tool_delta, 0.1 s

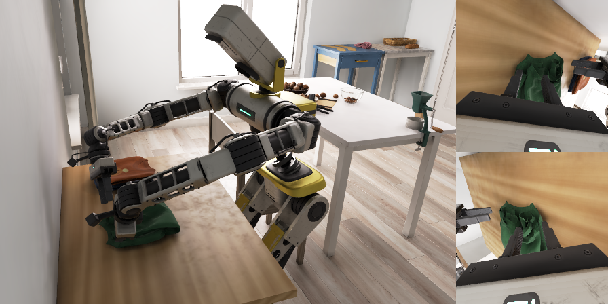R -366 647 1065, 25 80 -55, -55 58 60, 40. L -285 649 901, -34 79 50, -20 -58 79, 40. Base. Camera 710, 1 41 91, 100 -3 0

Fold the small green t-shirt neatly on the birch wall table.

R505496507489499514503 L505505506511499485504 B500500500
